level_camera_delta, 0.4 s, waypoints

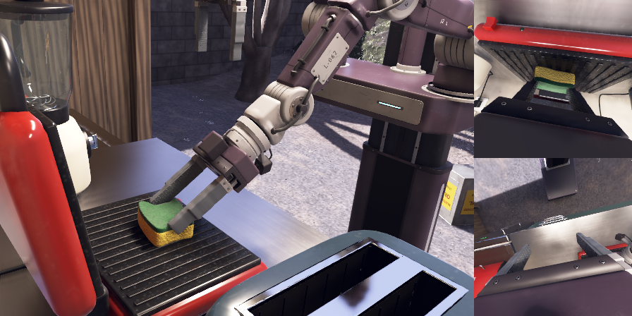R -33 142 968, 0 100 0, 64 0 -77, 110. L -84 340 599, -69 61 -39, 49 0 -87, 69. Camera 428, 3 38 93, 100 -7 0

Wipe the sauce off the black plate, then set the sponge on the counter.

R502500496500500500500 L486504500501502499499
